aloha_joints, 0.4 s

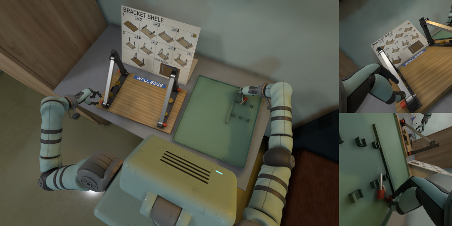R joints 77 27 -30 40 110 -85 -76, 705 -108 24, 42 11 -90, -24 97 0, 0, tips 13 30 104, 13 49 104, 6 36 60. L joints -25 43 62 122 114 -83 17, 311 516 108, 26 -23 -94, -96 -8 -25, 13, tips 13 -22 104, 13 -57 106, 6 -37 62. Torso joints 166. Base. Camera 156 1 833, 31 22 -92, 46 -89 -5
[-0.444, 0.758, 1.076, 2.126, 1.983, -1.446, 0.293, 0.16, 0.013, -0.022, 0.104, 0.013, -0.057, 0.106, 0.006, -0.037, 0.062, 1.348, 0.466, -0.523, 0.699, 1.924, -1.478, -1.331, 0.01, 0.013, 0.030, 0.104, 0.013, 0.049, 0.104, 0.006, 0.036, 0.060, 0.166, 0.000, 0.000, 0.000]

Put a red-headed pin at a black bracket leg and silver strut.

[-0.444, 0.758, 1.077, 2.126, 1.983, -1.446, 0.293, 0.15, 0.013, -0.022, 0.104, 0.013, -0.057, 0.106, 0.006, -0.037, 0.062, 1.351, 0.465, -0.522, 0.692, 1.923, -1.478, -1.334, 0.08, 0.013, 0.025, 0.104, 0.013, 0.054, 0.105, 0.006, 0.036, 0.061, 0.166, 0.000, 0.000, 0.000]
